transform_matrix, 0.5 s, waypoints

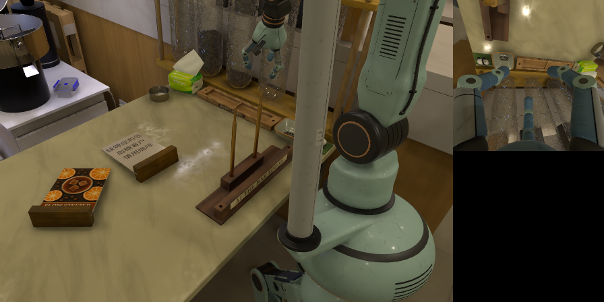R 370 29 318, 27 -10 -96, 96 11 26, 72, tips 0 -44 146, 38 22 146, -38 22 146. Base. Camera -435 560 749, 69 -36 -63, -43 -90 3
matrix: -0.081 0.959 0.272 0.370 0.988 0.113 -0.102 0.029 -0.128 0.261 -0.957 0.318; gripper: 0.072; thumb: 0.000 -0.044 0.146; index: 0.038 0.022 0.146; middle: -0.038 0.022 0.146
base: 0.000 0.000 0.000

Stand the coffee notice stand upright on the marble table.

matrix: -0.615 0.761 0.207 0.376 0.765 0.640 -0.076 0.089 -0.190 0.112 -0.975 0.289; thumb: 0.000 -0.043 0.146; index: 0.039 0.022 0.146; middle: -0.039 0.022 0.146
